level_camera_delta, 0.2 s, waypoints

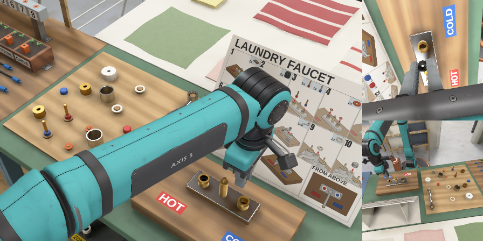R 129 723 530, -1 100 0, -58 0 -82, 15. Camera 873, 0 72 69, 100 0 0

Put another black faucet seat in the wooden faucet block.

R508513490499501499492
